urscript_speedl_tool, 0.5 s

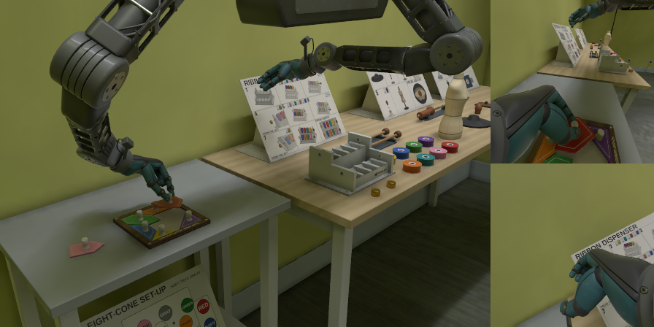R 53 305 1433, -83 54 -15, -18 0 98, 50, tips 15 14 124, 21 79 125, 4 79 126, -12 80 122. L -212 512 1082, 52 83 -20, -34 -2 -94, 3, tips 16 -34 124, 16 -59 126, 7 -46 63, -10 -43 56. Base. Camera 580, -1 37 93, 100 2 0

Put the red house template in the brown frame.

speedl(in_tool([0.000, 0.000, 0.000, 0.00, 0.00, 0.00]), a=5) # right
rq_move(123) # right
set_thumb([0.000, 0.000, 0.000]) # right
set_index([0.000, 0.000, 0.000]) # right
set_middle([0.000, 0.000, 0.000]) # right
set_ring([0.000, 0.000, 0.000]) # right
speedl(in_tool([-0.024, -0.002, 0.040, -0.03, -0.01, 0.04]), a=5) # left
rq_move(254) # left
set_thumb([0.000, 0.000, 0.000]) # left
set_index([0.000, 0.000, 0.000]) # left
set_middle([0.000, 0.000, 0.000]) # left
set_ring([0.000, 0.000, 0.000]) # left
set_base([0.000, 0.000, 0.000])
